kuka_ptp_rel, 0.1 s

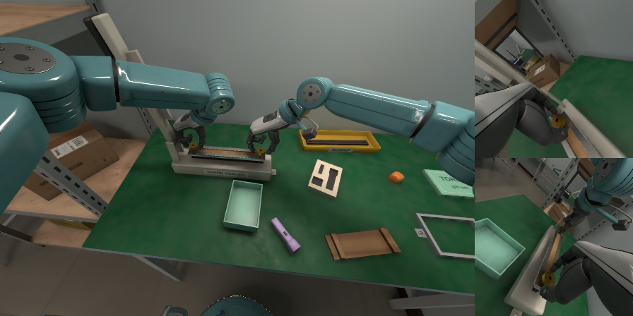R joints 92 28 -90 80 104 -54 -33, 550 -49 111, 0 -1 -100, 20 98 -1, 19, tips 15 23 124, 15 71 126, 7 44 74. L joints 108 13 -115 78 81 -99 142, 561 166 110, 0 0 -100, -19 -98 0, 19, tips 15 -23 124, 15 -71 125, 6 -43 74. Torso joints 281. Base. Camera 157 4 513, 66 3 -75, 5 -100 0

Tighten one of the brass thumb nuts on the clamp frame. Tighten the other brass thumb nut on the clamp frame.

R: PTP_REL {A1 -0.44, A2 -4.29, A3 1.95, A4 -8.37, A5 3.35, A6 -8.34, A7 -13.66}
R: GRIP(18.9)
L: PTP_REL {A1 -1.99, A2 -2.59, A3 1.43, A4 -8.15, A5 3.17, A6 -3.80, A7 4.95}
L: GRIP(19.5)
